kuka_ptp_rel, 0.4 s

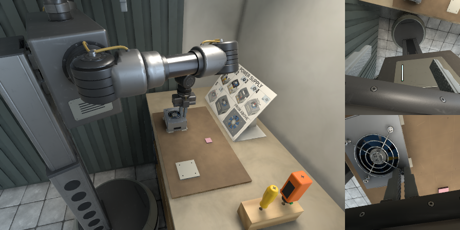R joints 89 9 -113 100 -67 -5 -70, 463 -75 95, 0 0 -100, 94 -34 0, 8. L joints 169 14 -105 115 -46 69 -170, 269 59 593, 0 0 -100, -35 -94 0, 110. Torso joints 827. Base. Camera 1 -700 703, 42 66 -62, 85 -53 1

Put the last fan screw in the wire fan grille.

R: PTP_REL {A1 -0.08, A2 0.01, A3 -0.03, A4 -0.04, A5 0.04, A6 -0.07, A7 -0.03}
R: GRIP(21.9)
L: PTP_REL {A1 0.02, A2 0.02, A3 0.05, A4 0.03, A5 0.01, A6 0.01, A7 0.06}
